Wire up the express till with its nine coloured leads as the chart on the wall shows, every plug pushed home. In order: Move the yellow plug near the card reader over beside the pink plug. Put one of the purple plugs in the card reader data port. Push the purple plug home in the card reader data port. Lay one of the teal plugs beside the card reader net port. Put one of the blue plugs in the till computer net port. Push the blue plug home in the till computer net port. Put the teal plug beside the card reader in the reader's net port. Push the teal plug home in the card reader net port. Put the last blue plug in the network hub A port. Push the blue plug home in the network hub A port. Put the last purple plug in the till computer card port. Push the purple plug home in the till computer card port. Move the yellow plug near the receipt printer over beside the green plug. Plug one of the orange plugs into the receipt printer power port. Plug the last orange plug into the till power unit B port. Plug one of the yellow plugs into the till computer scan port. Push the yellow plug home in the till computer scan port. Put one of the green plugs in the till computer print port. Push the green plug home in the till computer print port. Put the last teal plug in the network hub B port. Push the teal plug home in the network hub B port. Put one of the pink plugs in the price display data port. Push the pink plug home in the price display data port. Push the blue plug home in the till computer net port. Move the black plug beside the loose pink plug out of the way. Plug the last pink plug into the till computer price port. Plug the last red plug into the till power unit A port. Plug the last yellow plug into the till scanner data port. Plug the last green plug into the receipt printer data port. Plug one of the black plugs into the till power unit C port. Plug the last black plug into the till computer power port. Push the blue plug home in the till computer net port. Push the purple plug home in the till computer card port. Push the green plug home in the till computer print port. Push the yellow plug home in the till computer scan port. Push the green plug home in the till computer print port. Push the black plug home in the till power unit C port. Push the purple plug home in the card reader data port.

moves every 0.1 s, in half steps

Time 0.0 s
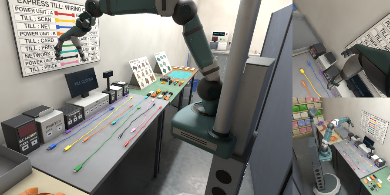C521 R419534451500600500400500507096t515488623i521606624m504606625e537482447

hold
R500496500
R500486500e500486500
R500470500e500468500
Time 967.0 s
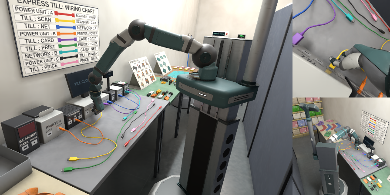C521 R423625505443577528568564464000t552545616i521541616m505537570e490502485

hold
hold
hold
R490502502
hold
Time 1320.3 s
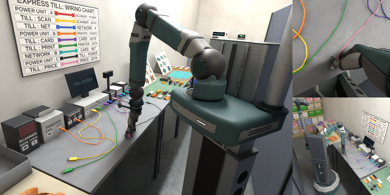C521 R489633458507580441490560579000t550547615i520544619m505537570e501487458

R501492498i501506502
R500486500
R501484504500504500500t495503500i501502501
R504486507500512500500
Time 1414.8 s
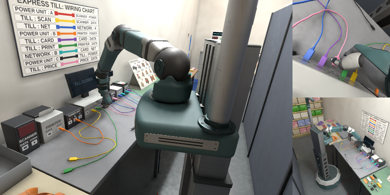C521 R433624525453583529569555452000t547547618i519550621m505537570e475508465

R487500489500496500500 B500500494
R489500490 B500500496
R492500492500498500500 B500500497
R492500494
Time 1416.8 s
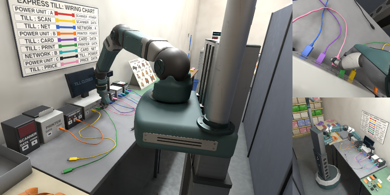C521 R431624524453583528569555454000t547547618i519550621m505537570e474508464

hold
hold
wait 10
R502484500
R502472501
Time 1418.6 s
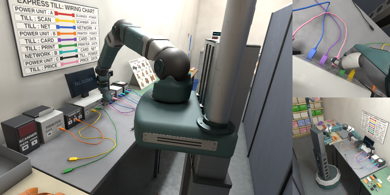C521 R433619527451581533567559454000t547547618i519550621m505537570e476503464

R515500535515508509500
R514500532513508509500
R510506524510506506500
R505510513505504505500
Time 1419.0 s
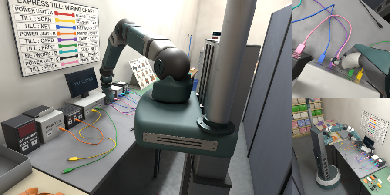C521 R436619534449574542560567456000t547547618i519550621m505537570e479503466

R501508504
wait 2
R500500500
hold
R500502502
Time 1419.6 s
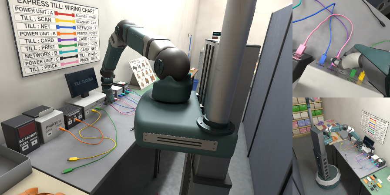C521 R436621534448574544559568456000t547547618i519550621m505537570e479503466

R500504502
R500506500
R498506500
R498508500
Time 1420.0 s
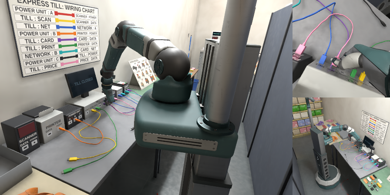C521 R436621535448574544559568456000t547547618i519550621m505537570e479504466

hold
R500506500
hold
hold
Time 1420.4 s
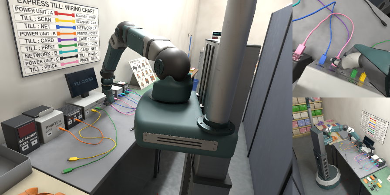C521 R436622535448574544559568456000t548546618i519548620m505537570e479505466

hold
hold
R498508500
R498510500
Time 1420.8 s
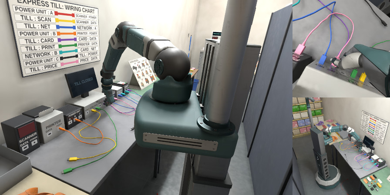C521 R436622535448574544559568456000t548546618i519547620m505537570e479505466

R498510500
Ri500503501
Ri500504502
hold
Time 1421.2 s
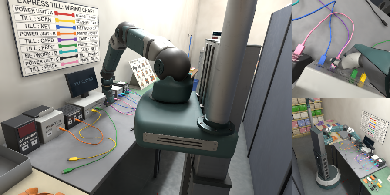C521 R436623535448574544559568456000t548546618i520545619m505537570e478505466

Ri500505503
hold
hold
R498508500
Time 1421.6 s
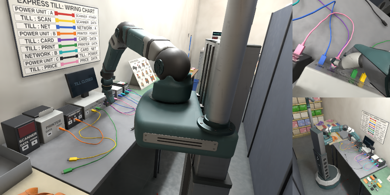C521 R436623534448574544559568456000t548546618i520545619m505537570e478505466

R498510500
hold
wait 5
Rt492503501
hold
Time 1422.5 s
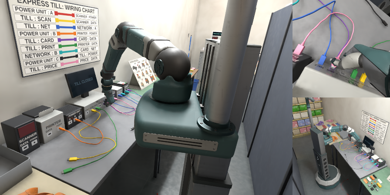C521 R436623534448573544559568457000t548545618i520545619m505537570e478505466

hold
hold
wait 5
R499502502
R499498502
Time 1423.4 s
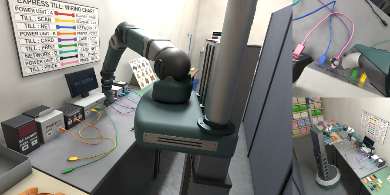C521 R436623534448573544559568457000t548545619i519545619m505537570e479505466

R498494500500500500500
R498490500
hold
hold
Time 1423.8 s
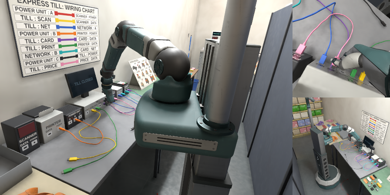C521 R435621535448573544559568457000t546547619i519551622m505537570e479504466

Ri500498499
hold
R500498500
R503494497
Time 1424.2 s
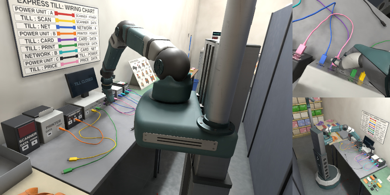C521 R436621535448574544559568457000t546547618i519551622m505537570e479504466

R506490490498500499500
R503490481495498495500
R499496471490498494500
R498500468490500492500
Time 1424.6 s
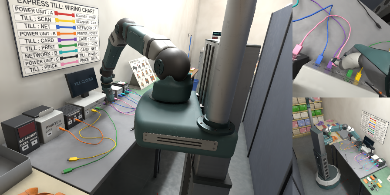C521 R436620531450576540561565454000t546547619i519551622m505537570e478501465

R498500466488500493500
R498500468488500493500
R499504469490498492500
R499514480
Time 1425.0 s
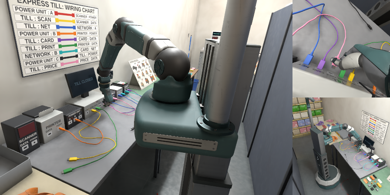C521 R436620523454582534565557450000t546547619i519551622m505537570e476501464

R500524492498500499500
R500530498
R500534500
R500532500
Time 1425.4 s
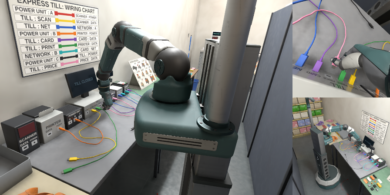C521 R436625522455583533565556449000t546547619i519551622m505537570e475505464

R502530500
R500518500
R500506500
hold
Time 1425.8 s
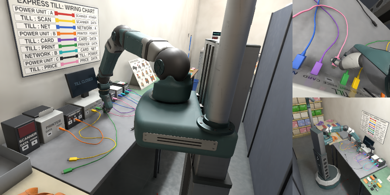C521 R436630522455583533565556449000t546547619i519551622m505537570e475509465

hold
hold
Rt503502498
hold
Rt503501499
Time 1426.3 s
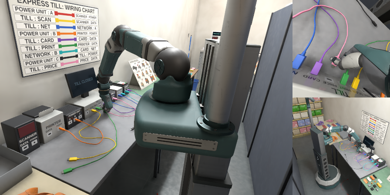C521 R436630522455583533565556449000t549548617i519550622m505537570e475509465

Rt503500500
Rt503499500i500501500
Rt504501498i500499500
Rt504501498
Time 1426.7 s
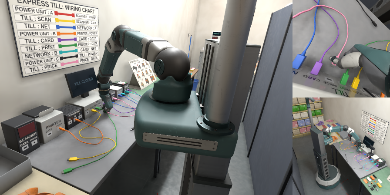C521 R436630522455583533565556449000t553548616i519550622m505537570e475509465

Rt501501499
hold
hold
R502492500
R504484499
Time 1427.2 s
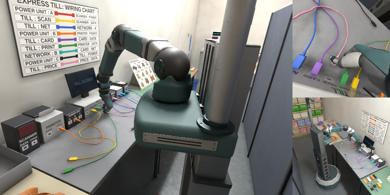C521 R436629522454583533565556449000t553549616i519549622m505537570e475508465

R511484495502500501500
R518490491505500503500
R524494490505500503500
R524496488505500503500
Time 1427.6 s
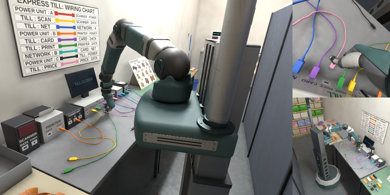C521 R439627521453581535564559451000t553549616i519549622m505537570e477502464

R516498492
hold
R500500500500500500500
hold
Rt493502501i501491493
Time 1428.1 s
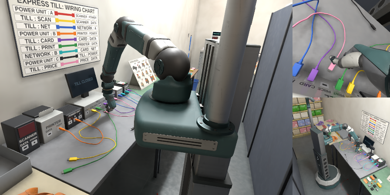C521 R441627520452580536564560452000t553549616i519549622m505537570e478500464

hold
Ri500492493
hold
Ri500499499
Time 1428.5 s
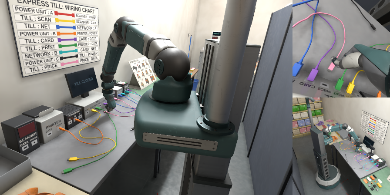C521 R441627520452580536564560452000t546551617i520540614m505537570e478500464

hold
hold
hold
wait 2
Ri500506506
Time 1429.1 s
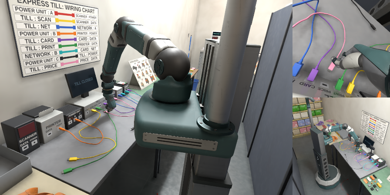C521 R441627520452580536564560452000t546551617i520540614m505537570e478500464

hold
hold
Ri500501501
hold
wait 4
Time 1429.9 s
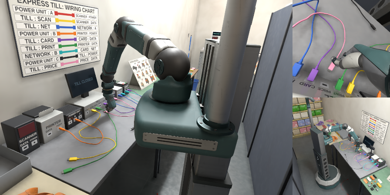C521 R441627520452580536564560452000t546551617i520545620m505537570e478500464

R507512496500490500500
R513522495500484500500
R511524495500488500500
R506520499500494500500
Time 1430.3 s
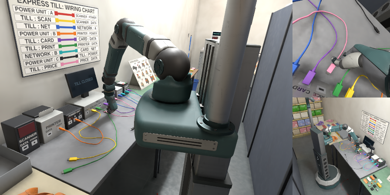C521 R443630519449580532567560457000t546551617i520545620m505537570e478502465

R500516502
R499512504
hold
Rt500500499
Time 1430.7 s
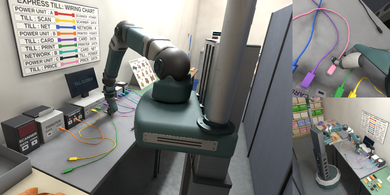C521 R443633519449580532568560457000t546550617i520545620m505537570e478504466

Rt499502497
Rt500499498
R500502500t500497500
Rt500497501
Rt500501499
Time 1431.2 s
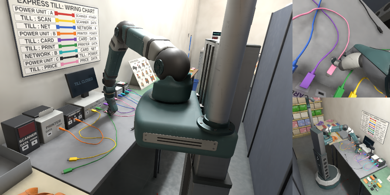C521 R443633519449580532568560457000t546548616i520545620m505537570e478504466

Rt500505498
hold
Rt500507497
R500502500t499508497
hold
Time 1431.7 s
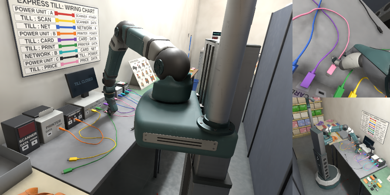C521 R443633520449580532568560458000t547553614i520545620m505537570e478504466

R500502500t499506498
R498502500t500503499
Rt500499500
Rt500495502
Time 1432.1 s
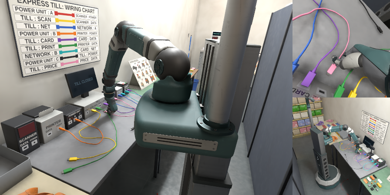C521 R443633520449580532568560457000t547554614i520545620m505537570e478504466

hold
Rt500495502
Rt500495501
Rt502492503
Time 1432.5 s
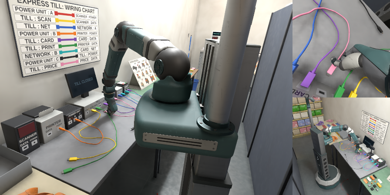C521 R443633520449580532568560457000t547548616i520545620m505537570e478505466

Rt501495502
Rt500501500
Rt500505499
hold
Rt500503499
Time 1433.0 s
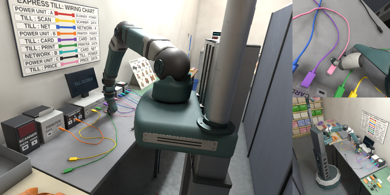C521 R443633520449580532568560457000t548548616i520545620m505537570e478505466

hold
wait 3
Rt492500502
hold
Rt491501501
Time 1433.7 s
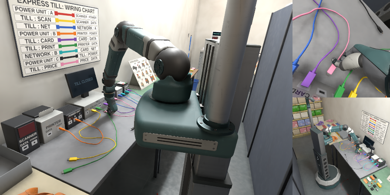C521 R443633520449580532568560457000t542549617i520545620m505537570e478505466

Rt491501501
Rt491500501
Rt491501501
Rt491502500
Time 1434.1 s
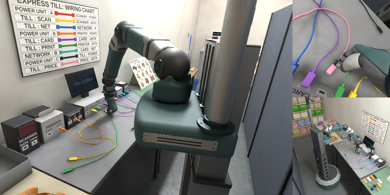C521 R443633520449580532568560457000t535549618i520544619m505537570e478504466

Rt492502501i500502501
Rt493501502i501503501
Rt493503502i501504502
Ri501504502
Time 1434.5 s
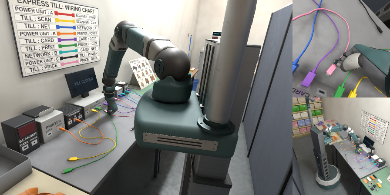C521 R443633520449580532568560457000t535549619i521545619m505537570e478504466

Rt493501502
Rt498497502
Rt500494503
Rt500492502i500503502
Rt500494501
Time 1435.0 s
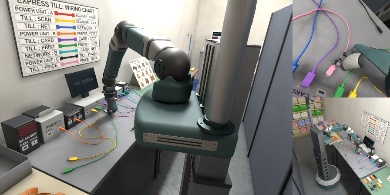C521 R443633520449580532568560457000t536546621i521547620m505537570e478504466

Ri499500501
Rt500497500i499499500
Rt500499500i499499499
Rt500501499i500501499
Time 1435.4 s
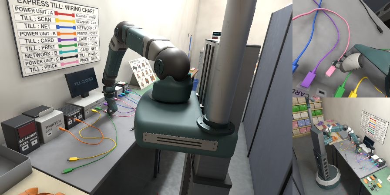C521 R443633520449580532568560457000t536543621i520545620m505537570e478505466

Rt501504499i501501500
Rt501506499i501500500
hold
Rt500505499
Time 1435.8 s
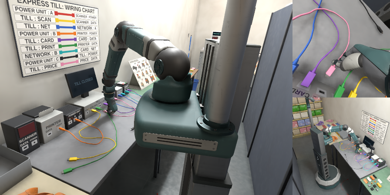C521 R443633520449580532568560457000t537546621i521546620m505537570e478505466

Rt500504499i500498499
Rt505504497
R502492500t501503497
R504482499t500503496
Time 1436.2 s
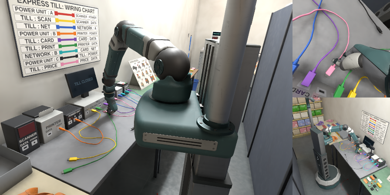C521 R443632520449580532568560457000t539550619i521544619m505537570e478504466

R502476500t501499498i500501500
R501478498t508497499
R500488500t509497501
hold
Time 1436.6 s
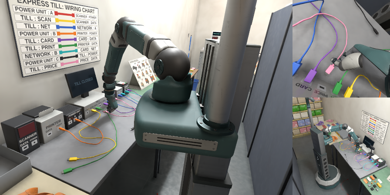C521 R443628520449580532568560457000t546547618i521545619m505537570e479500465

R500500500
hold
Rt497506498i499495495
Rt507506495
hold
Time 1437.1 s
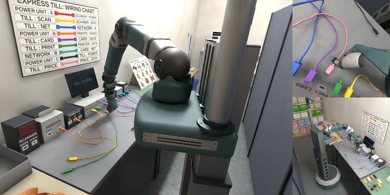C521 R443628520449580532568560457000t547551617i519541615m505537570e479500465

hold
hold
hold
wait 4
Ri501505505
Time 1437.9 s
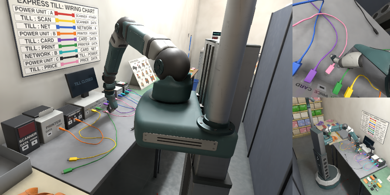C521 R443628519449580532568560457000t555553613i520540614m505537570e479500465

hold
hold
hold
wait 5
R483502504500506500500
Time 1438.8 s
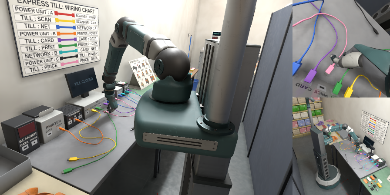C521 R443628520449580532568560457000t555553613i521545619m505537570e479500465

R466502511500510500500
R462504512500510500500
R469508510500510500500
R481514507
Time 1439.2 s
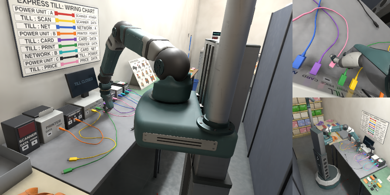C521 R436629522452580535564560452000t555553613i521545619m505537570e475505464

R492520502
R499518502
R501514504
R503508503
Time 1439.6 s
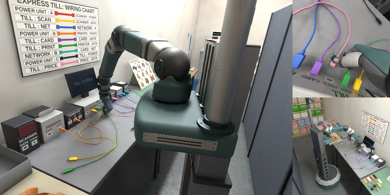C521 R435632523452580536564560452000t555553613i521545619m505537570e475509465

hold
Rt499500498
Rt500497499
Rt501495501
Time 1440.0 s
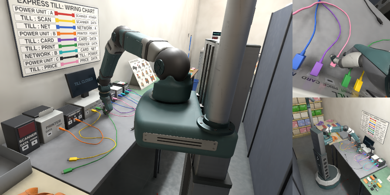C521 R435633523452580536564560452000t554552612i521545619m505537570e475510465

Rt500497501
R500502500t500502499
Rt500504499
Rt500504499
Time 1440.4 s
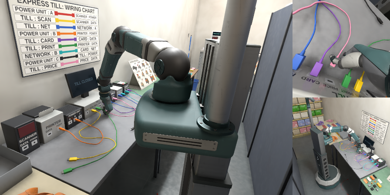C521 R435633523452580536564560452000t555551613i521545619m505537570e475510465

Ri500501501
Rt500501500
Rt500498501
Rt501496501
Rt501495501
